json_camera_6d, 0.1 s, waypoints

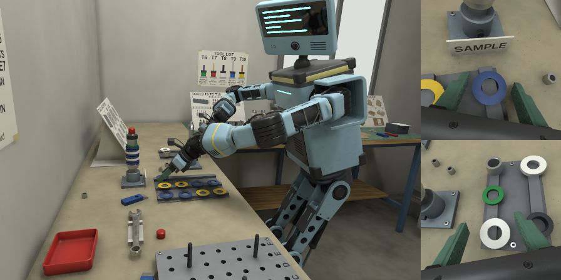R -77 24 1441, -66 74 -15, -47 -24 85, 69. L -193 144 1129, -73 63 25, 11 -25 96, 64. Base. Camera 463, 4 -97 -26
{"right": {"position": [-0.077, 0.024, 1.441], "rotation": [-0.590, -0.627, -0.509, -0.471, -0.245, 0.847], "gripper": 0.069}, "left": {"position": [-0.193, 0.144, 1.129], "rotation": [-0.669, -0.734, -0.114, 0.113, -0.252, 0.961], "gripper": 0.064}, "base": [0.000, 0.000, 0.000]}

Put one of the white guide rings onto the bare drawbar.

{"right": {"position": [-0.078, 0.025, 1.441], "rotation": [-0.587, -0.623, -0.517, -0.481, -0.245, 0.842], "gripper": 0.069}, "left": {"position": [-0.194, 0.144, 1.129], "rotation": [-0.670, -0.732, -0.121, 0.110, -0.259, 0.960], "gripper": 0.064}, "base": [0.001, 0.000, 0.000]}
